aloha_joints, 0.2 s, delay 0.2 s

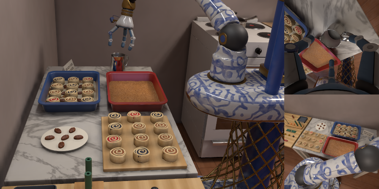R joints 71 53 36 68 -14 67 125, 465 -410 158, 18 19 -97, -95 -23 -22, 99, tips 0 -58 146, 50 29 147, -50 29 147. Torso joints 553. Base. Camera 605 1214 631, -14 -90 -41, -99 14 5
[1.237, 0.926, 0.632, 1.185, -0.252, 1.162, 2.174, 0.70, 0.000, -0.058, 0.146, 0.050, 0.029, 0.147, -0.050, 0.029, 0.147, 0.553, 0.000, 0.000, 0.000]

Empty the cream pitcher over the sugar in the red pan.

[1.232, 0.954, 0.627, 1.172, -0.260, 1.154, 2.146, 0.70, 0.000, -0.057, 0.147, 0.050, 0.029, 0.147, -0.050, 0.029, 0.147, 0.552, 0.000, 0.000, 0.000]
